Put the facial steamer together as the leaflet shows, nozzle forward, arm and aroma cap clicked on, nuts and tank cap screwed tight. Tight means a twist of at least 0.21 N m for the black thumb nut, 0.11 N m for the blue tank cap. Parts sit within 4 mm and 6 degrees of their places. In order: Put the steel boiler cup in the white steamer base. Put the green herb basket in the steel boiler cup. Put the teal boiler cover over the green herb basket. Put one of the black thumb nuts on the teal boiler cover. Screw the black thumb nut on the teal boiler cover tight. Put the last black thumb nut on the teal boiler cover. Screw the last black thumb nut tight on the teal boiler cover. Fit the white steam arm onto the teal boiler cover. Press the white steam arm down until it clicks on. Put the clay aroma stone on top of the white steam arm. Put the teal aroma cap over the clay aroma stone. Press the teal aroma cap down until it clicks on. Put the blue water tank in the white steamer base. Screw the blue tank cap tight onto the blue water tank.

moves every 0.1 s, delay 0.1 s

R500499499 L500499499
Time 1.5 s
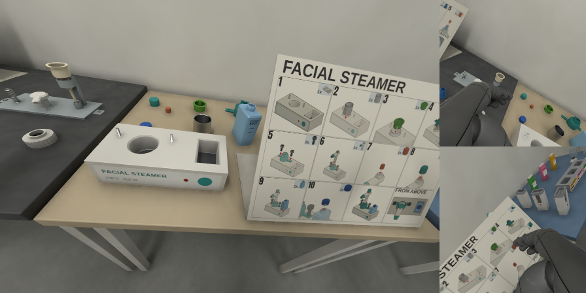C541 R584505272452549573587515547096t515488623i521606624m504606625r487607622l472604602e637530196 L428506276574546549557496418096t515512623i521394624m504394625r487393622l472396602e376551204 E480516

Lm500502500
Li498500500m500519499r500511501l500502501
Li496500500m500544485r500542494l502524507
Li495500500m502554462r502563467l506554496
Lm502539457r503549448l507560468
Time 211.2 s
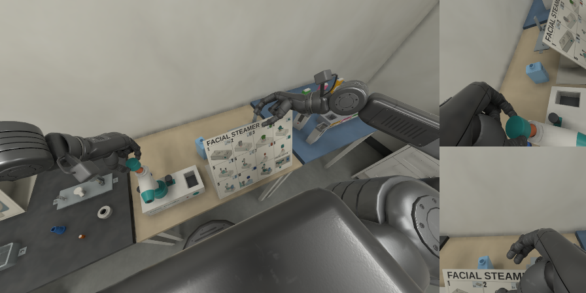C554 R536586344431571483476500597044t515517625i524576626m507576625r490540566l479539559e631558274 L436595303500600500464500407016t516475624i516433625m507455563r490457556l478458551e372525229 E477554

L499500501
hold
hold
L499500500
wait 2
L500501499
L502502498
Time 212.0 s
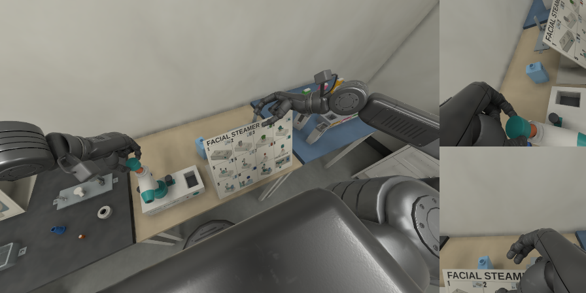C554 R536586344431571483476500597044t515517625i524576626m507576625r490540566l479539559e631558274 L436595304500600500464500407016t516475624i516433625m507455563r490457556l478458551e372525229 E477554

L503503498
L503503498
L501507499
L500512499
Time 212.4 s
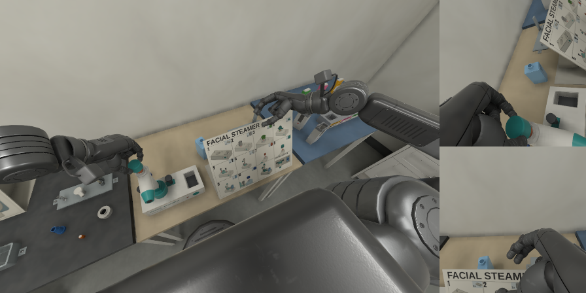C554 R536586344431571483476500597044t515517625i524576626m507576625r490540566l479539559e631558274 L438597303500600500464500407016t516475624i516433625m507455563r490457556l478458551e372525230 E477554

L499514500
L499513500
L499512500
L499511500
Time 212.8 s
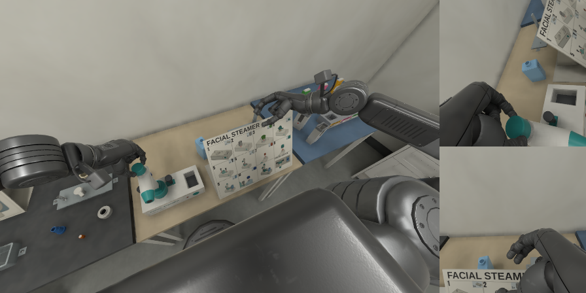C554 R536586344431571483476500597044t515517625i524576626m507576625r490540566l479539559e631558274 L438602303500600500464500407016t516475624i516433625m507455563r490457556l478458551e372528231 E477554

L499512500
L498515500t503464486
L498513501
L497513500
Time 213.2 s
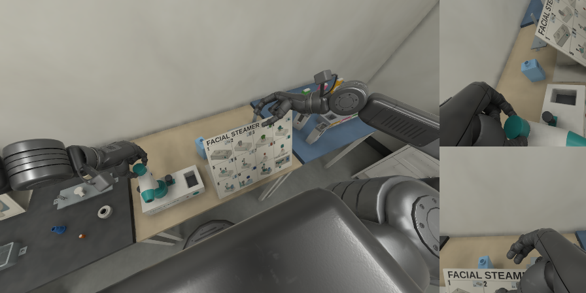C554 R536586344431571483476500597044t515517625i524576626m507576625r490540566l479539559e631558274 L438605303500600500464500407016t516476624i516434625m507455563r490457556l478458551e371531233 E477554

L498508501
hold
hold
hold
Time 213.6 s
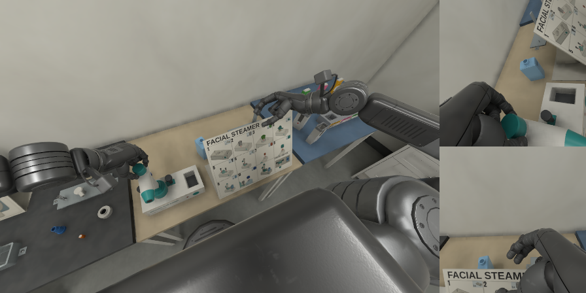C554 R536586344431571483476500597044t515517625i524576626m507576625r490540566l479539559e631558274 L438606303500600500463500407017t516476624i516434625m507455563r490457556l478458551e371531233 E477554

hold
L498501500t501481495i502519494
L498497500t500499500i500501500
L498497500500501500500t500501500i500499500e499504497
Lt500501500i501499500e498507497
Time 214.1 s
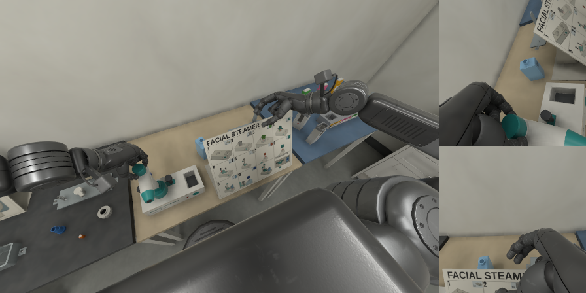C554 R536586344431571483476500597044t515517625i524576626m507576625r490540566l479539559e631558274 L438606303500600500464500407018t516477624i515433625m507455563r490457556l478458551e371531233 E477554

L498500500500500500500t500501500i501499500
L499498500500499500500t500502500i501498500
L499491499t499505500i500494500m500501504r500500503l501502502
L499483498t499503500i499494500m500502507r500501503l501502503
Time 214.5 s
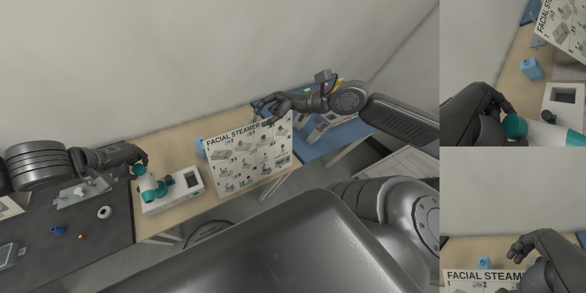C554 R536586344431571483476500597044t515517625i524576626m507576625r490540566l479539559e631558274 L438605303499600500463500407022t516479624i516431626m507455563r490457556l478458551e371532232 E477554

L499480498t499501500i499496500m500502507r500502507l500502506
L499481498m499500506r500501504
L499488499m499500504r500500504
Lm500500503r500500502l501500502
